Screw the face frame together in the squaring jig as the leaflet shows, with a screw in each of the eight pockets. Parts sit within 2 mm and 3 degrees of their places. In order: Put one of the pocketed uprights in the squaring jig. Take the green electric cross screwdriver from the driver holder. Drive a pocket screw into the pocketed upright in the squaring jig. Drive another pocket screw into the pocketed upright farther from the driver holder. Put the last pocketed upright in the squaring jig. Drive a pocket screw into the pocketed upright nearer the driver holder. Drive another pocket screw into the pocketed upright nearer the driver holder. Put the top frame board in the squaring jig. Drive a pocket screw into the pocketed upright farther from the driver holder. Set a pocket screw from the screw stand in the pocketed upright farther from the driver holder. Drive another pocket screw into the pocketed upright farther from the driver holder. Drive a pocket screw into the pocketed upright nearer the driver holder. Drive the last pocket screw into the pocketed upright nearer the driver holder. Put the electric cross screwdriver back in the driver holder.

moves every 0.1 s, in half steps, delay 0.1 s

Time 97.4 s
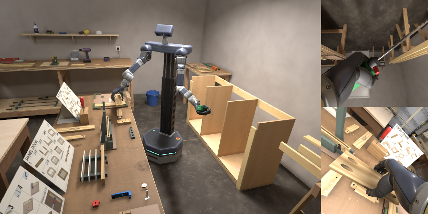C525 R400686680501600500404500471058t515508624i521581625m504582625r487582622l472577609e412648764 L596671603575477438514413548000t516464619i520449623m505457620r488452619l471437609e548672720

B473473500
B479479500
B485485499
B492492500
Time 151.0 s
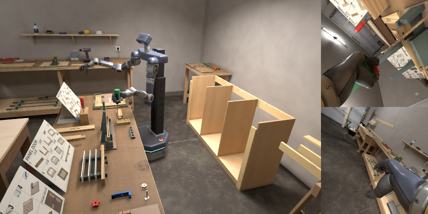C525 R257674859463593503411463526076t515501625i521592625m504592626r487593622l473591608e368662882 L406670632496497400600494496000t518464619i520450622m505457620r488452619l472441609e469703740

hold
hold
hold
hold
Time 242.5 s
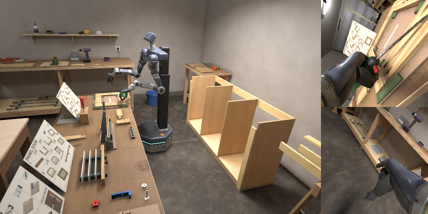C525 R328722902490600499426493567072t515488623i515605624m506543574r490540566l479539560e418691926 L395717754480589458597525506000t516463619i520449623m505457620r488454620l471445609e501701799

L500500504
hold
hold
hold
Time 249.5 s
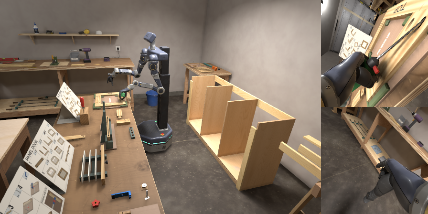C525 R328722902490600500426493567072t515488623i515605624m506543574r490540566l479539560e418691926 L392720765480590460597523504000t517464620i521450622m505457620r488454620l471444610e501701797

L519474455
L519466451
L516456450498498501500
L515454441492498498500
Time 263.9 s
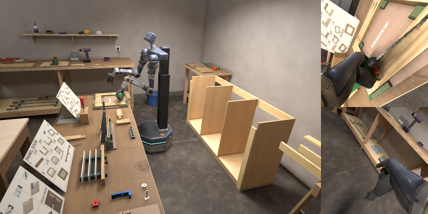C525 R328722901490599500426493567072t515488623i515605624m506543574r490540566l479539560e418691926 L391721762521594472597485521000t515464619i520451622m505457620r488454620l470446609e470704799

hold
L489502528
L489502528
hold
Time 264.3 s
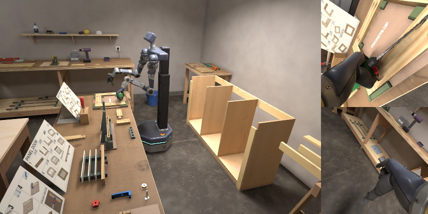C525 R328722901490599500426493567072t515488623i515605624m506543574r490540566l479539560e418691926 L391721763521594472597484521000t515464619i520451622m505457620r488454620l470446609e470704799

L489502528
hold
L489502528
hold
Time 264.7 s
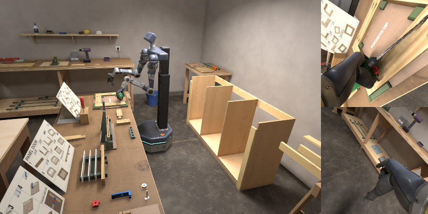C525 R328722901490599500426493567072t515488623i515605624m506543574r490540566l479539560e418691926 L391721763521594472597484521000t515464619i520451622m505457620r488454620l470446609e470704799

L489502528
hold
L489504528
hold
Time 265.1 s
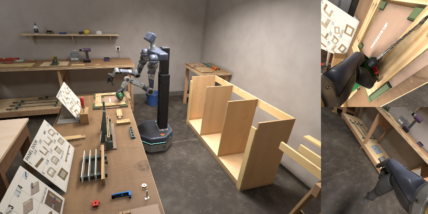C525 R328722901490599500426493567072t515488623i515605624m506543574r490540566l479539560e418691926 L390721763521594472597484521000t515464619i520451622m505457620r488454620l470446609e470704799

hold
L489504528
hold
hold
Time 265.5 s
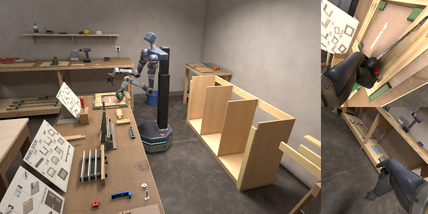C525 R328722901490599500426493567072t515488623i515605624m506543574r490540566l479539560e418691926 L390721764521594472597484520000t515464619i520451622m505457620r488454620l470446609e470704799

L489504528
hold
hold
L489504528
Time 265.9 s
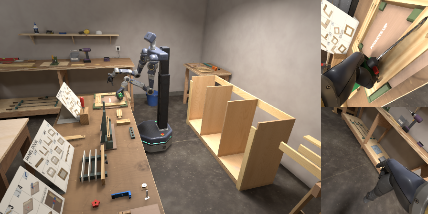C525 R328722901490599500426493567072t515488623i515605624m506543574r490540566l479539560e418691926 L390721764521594472597484520000t515464619i520452621m505457620r488454620l470446609e470704799

hold
L489504528
hold
L489504528
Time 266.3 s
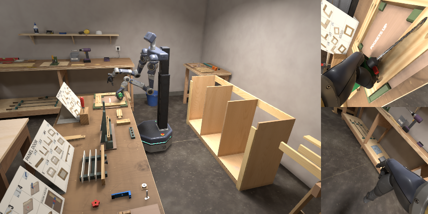C525 R328722901490599500426493567072t515488623i515605624m506543574r490540566l479539560e418691926 L390722764522593472597484520000t515464619i520452621m505457620r488454620l470446609e469704799

hold
hold
hold
hold
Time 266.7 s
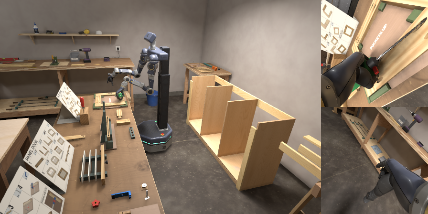C525 R328722901490599500426493567072t515488623i515605624m506543574r490540566l479539560e418691926 L390722764522593472597484520000t515464619i520452621m505457620r488454620l470446609e469704799

hold
L491504527
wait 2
L492504521
L495502515
L503496501
L509492485
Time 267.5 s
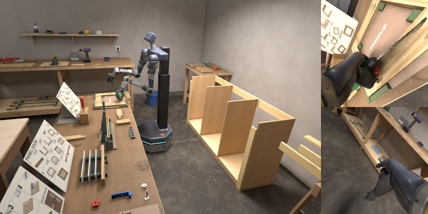C525 R328722901490599500426493567072t515488623i515605624m506543574r490540566l479539560e418691926 L390721764522593472597483520000t515464619i520452621m505457620r488454620l470446609e469704800

L515484467t503475490l503503499
L518474458
L519466455
L517458452497500502500t501476490l501502499
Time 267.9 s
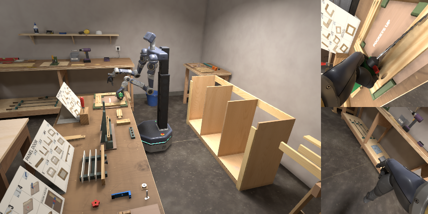C525 R328722902490600499426493567072t515488623i515605624m506543574r490540566l479539560e418691926 L392719759521593470597484520000t517463619i520450622m505457620r488454620l471446609e469704799

L514454444491502501500
L512454433487504499500
L515456419482504497500
L519458410476506499500e461492494
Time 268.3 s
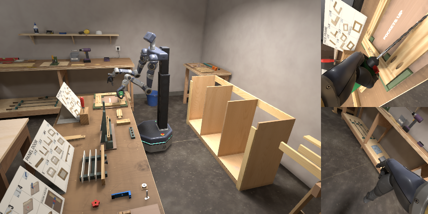C525 R328722902490600499426493567072t515488623i515605624m506543574r490540566l479539560e418691926 L395710746521591465597485519000t517463619i520450622m505457620r488454620l471445609e462703799

L520458407474508500500e464490492
L518456408474508500500
L518456408474506500500
L518458408474508500500
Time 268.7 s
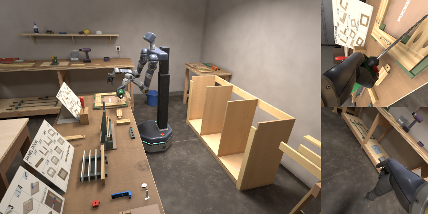C525 R328722902490600499426493567072t515488623i515605624m506543574r490540566l479539560e418691926 L399700725519583448598488517000t517463619i520450622m505457620r488454620l471445609e454701796

L521458409473508498500
L521458409473508498500
L519458410471510499500t500477491i499517492l500501500
L522458411471510499500
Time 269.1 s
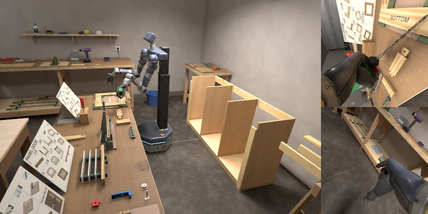C525 R328722902490600499426493567072t515488623i515605624m506543574r490540566l479539560e418691926 L403691704517571431599489513000t517463619i520450622m505457620r488454620l471445609e448699790

L523460412471508499500
L521460413469508500500
L522462415469510500500
L522464418471510499500e491488463
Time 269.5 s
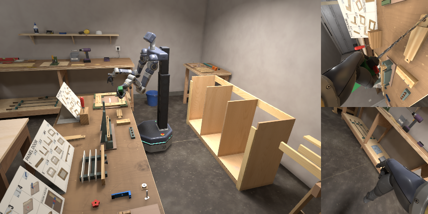C525 R328722901490600499426493567072t515488623i515605624m506543574r490540566l479539560e418691926 L407682683513554417599490509000t517463619i522450622m505457620r488454620l471444609e445697782

L524468421471510499500e493486462
L524468421472510501500
L525470423472510501500
L524472426471510499500
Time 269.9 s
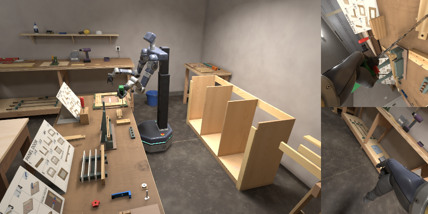C525 R328722901490600499426493567072t515488623i515605624m506543574r490540566l479539560e418691926 L412674664507535406599490504000t517463619i522450622m505457620r488454620l471444609e444694773

L524476426471510499500
L524478428471510499500
L524482433472508501500
L524488440477508500500
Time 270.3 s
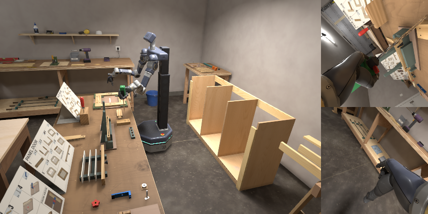C525 R328722901490600499426493567072t515488623i515605624m506543574r490540566l479539560e418691926 L417668647501513401599489499000t517463619i522450622m505457620r488454620l471444609e448691763

L517498456483508499500
L508508476488506500500
L503514493
L501518502e496502505
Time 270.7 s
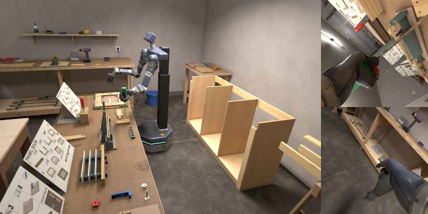C525 R328722901490600500426493567072t515488623i515605624m506543574r490540566l479539560e418691926 L421668636496499400599489496000t517463619i522450622m505457620r488454620l471444609e452690757

L500520504
L500518504
L504514502
L503506501
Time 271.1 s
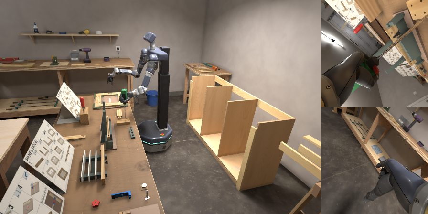C525 R328722901490600500426493567072t515488623i515605624m506543574r490540566l479539560e418691926 L421672636496499400599489496000t517463619i522450622m505457620r488454620l471444609e452691758

L501500502
L499496503502500499500
Li498518491l500503500
L502496503
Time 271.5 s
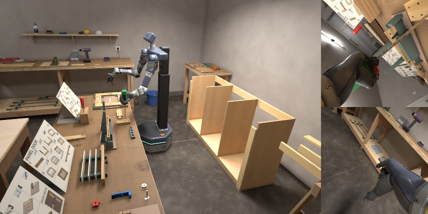C525 R328722901490600500426493567072t515488623i515605624m506543574r490540566l479539560e418691926 L421674636496499400599489496000t517463619i522450622m505457620r488454620l471444609e452691758

hold
Ll502504499
L502496503
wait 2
L502496503
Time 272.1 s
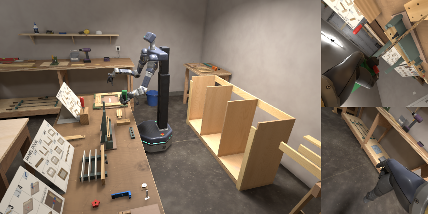C525 R328722901490600500426493567072t515488623i515605624m506543574r490540566l479539560e418691926 L421674637496499400599488496000t517463619i520451622m505457620r488454620l471445610e452691758

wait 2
L503500498
L504502495501500502500
L506502494
L506504494
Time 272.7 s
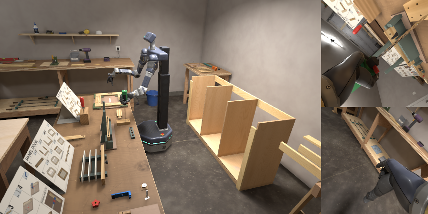C525 R328722901490600500426493567072t515488623i515605624m506543574r490540566l479539560e418691926 L421674636496499400599489496000t517463619i520451622m505457620r488454620l471445610e453691758

hold
L500500500500500500500
L497502499
L496504498t499478491
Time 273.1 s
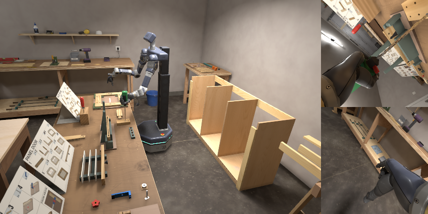C525 R328722901490600500426493567072t515488623i515605624m506543574r490540566l479539560e418691926 L421675635496499400599489496000t517463619i520451622m505457620r488454620l471445610e453690757

L499502498
L500504500
L500506500
L501508502
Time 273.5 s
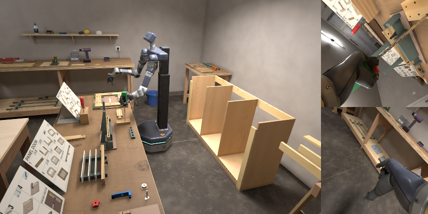C525 R328722901490600500426493567072t515488623i515605624m506543574r490540566l479539560e418691926 L421676634496499400599489496000t516463619i520451622m505457620r488454620l470445610e453690757

hold
hold
L501506502
L501500502
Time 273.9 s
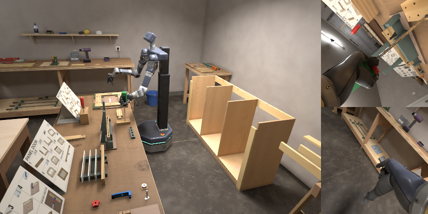C525 R328722902490600499426493567072t515488623i515605624m506543574r490540566l479539560e418691926 L421677634496499400599489496000t516463619i520451622m505457620r488454620l470445610e453690757

L501494502
L501488502
L501480502
L502472503498500501500
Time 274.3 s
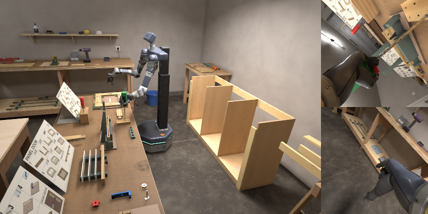C525 R328722901490600500426493567072t515488623i515605624m506543574r490540566l479539560e418691926 L420676634496499400599489496000t516463619i520451622m505457620r488454620l470445610e453690757

L502464503
L502460503
L504458502
L503462501
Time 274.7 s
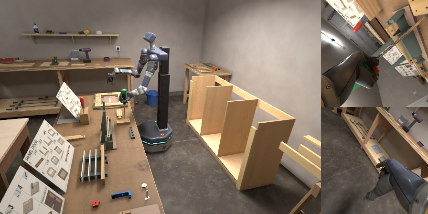C525 R328722901490600500426493567072t515488623i515605624m506543574r490540566l479539560e418691926 L420670634496498400599489496000t516463619i520451622m505457620r488454620l470445610e452689755

L501470502
L502480503
L502488503
hold
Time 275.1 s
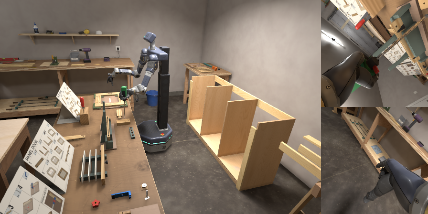C525 R328722901490600500426493567072t515488623i515605624m506543574r490540566l479539560e418691926 L421664634496499400599489496000t516463619i520451622m505457620r488454620l470445610e451687754

hold
Lt499478492l502504499
L500498504
L495500510504500502500
L487500520509502504500
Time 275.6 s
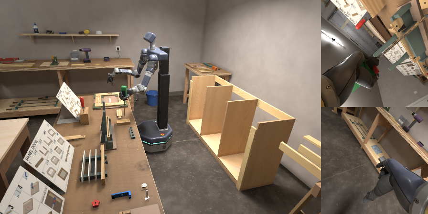C525 R328722901490600500426493567072t515488623i515605624m506543574r490540566l479539560e418691926 L420664634496499400599490496000t516464619i520451622m505457620r488454620l470445610e451687754

L471502537513504506500
L459506552517506508500
L452510559523506509500e478508533
L450510562524506511500
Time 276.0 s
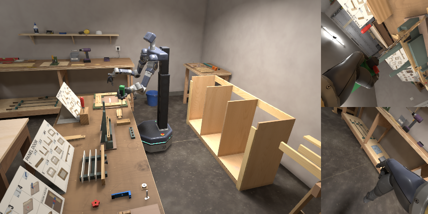C525 R328722901490600500426493567072t515488623i515605624m506543574r490540566l479539560e418691926 L413666643492509401600495492000t516464619i520451622m505457620r488454620l470445610e449689758

L446512565524506511500
L446516565525506510500
L446518565524506511500
L446520565524506511500
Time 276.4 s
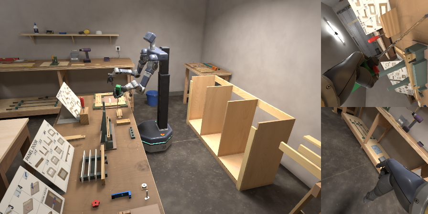C525 R328722901490600500426493567072t515488623i515605624m506543574r490540566l479539560e418691926 L400670656486526404599506487000t516464619i520451622m505457620r488454620l470445610e446691765

L444522566523506509500
L443522567523506509500e489506535
L441524568524508511500e489506535
L441526568524508511500e492506533
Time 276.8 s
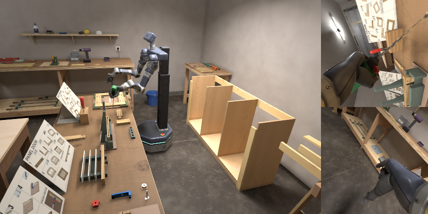C525 R328722901490600500426493567072t515488623i515605624m506543574r490540566l479539560e418691926 L387677671479540411597516484000t516464619i520451622m505457620r488454620l470445610e444694773

L442530570525506510500e495508534
L440528571524506508500e497506533
L439528572523506509500e499506532
L440532573523506509500e501506532
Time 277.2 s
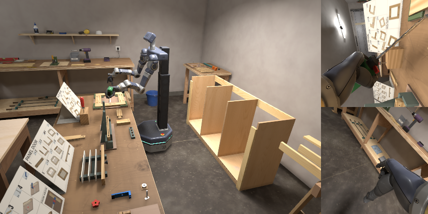C525 R328722901490600500426493567072t515488623i515605624m506543574r490540566l479539560e418691926 L373684686471553420595526484000t516464619i520451622m505457620r488454620l470445610e443695781

L440532573523508509500e500504531
L439532572523508509500e499502529
L439532572521506511500e500502526
L440532573521506511500e499502524
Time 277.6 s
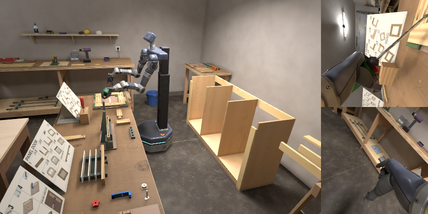C525 R328722902490600500426493567072t515488623i515605624m506543574r490540566l479539560e418691926 L359692702463563432592536484000t516464620i520451622m505457620r488454620l470445610e444696787

L442532572523506509500e496500524
L442532572523506509500
L440532573520506509500
L440532573520506509500
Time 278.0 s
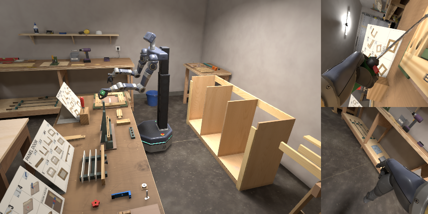C525 R328722902490600499426493567072t515488623i515605624m506543574r490540566l479539560e418691926 L345700719456570444588546487000t516464620i520451622m505457620r488454620l470445610e444697793

L443532571518506510500t498478492i499518491
L449532565517504508500
L464532548512504504500
L480526532507502503500
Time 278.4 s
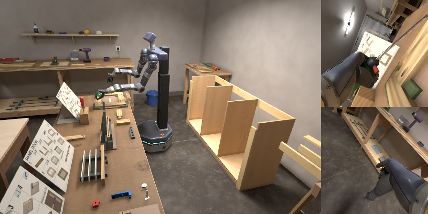C525 R328722902490600499426493567072t515488623i515605624m506543574r490540566l479539560e418691926 L332708734449574455585553490000t516464620i521451622m505457620r488454620l471445610e442696796

L493518516
L500508507
L503502501
hold
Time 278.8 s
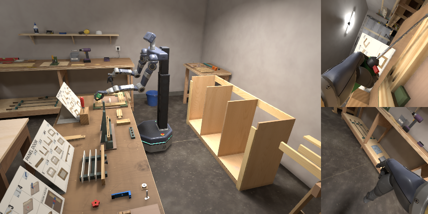C525 R328722902490600499426493567072t515488623i515605624m506543574r490540566l479539560e418691926 L330712737448574457584554491000t516464620i521451622m505457620r488454620l471445610e443696796

hold
hold
hold
hold
